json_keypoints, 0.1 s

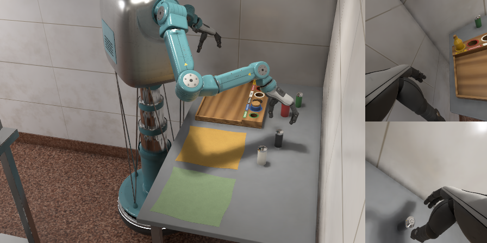R 343 -577 142, 0 0 -100, 64 -77 0, 68, tips 15 5 125, 22 88 126, 4 88 126. L 360 80 167, 1 0 -100, -100 0 -1, 96, tips 15 12 123, 21 -106 124, 4 -106 125. Base. Camera -594 -1765 1147, 33 76 -57, 91 -42 -3
{"right": {"points": [343.1, -577.3, 262.3, 314.9, -543.5, 142.3, 371.0, -611.4, 142.3], "thumb": [15.3, 4.8, 124.6], "index": [21.5, 88.0, 125.8], "middle": [3.6, 88.0, 125.8]}, "left": {"points": [358.6, 80.3, 287.0, 302.0, 80.5, 166.3, 418.0, 80.5, 167.7], "thumb": [15.2, 12.0, 123.1], "index": [21.2, -105.7, 124.2], "middle": [4.1, -106.2, 125.3]}, "base": [0.0, 0.0, 0.000]}

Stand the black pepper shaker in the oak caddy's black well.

{"right": {"points": [342.9, -577.4, 241.6, 317.3, -546.5, 121.6, 368.3, -608.3, 121.6], "thumb": [15.3, 8.8, 124.6], "index": [21.5, 85.0, 125.8], "middle": [4.6, 83.0, 125.8]}, "base": [-0.1, 0.0, 0.000]}
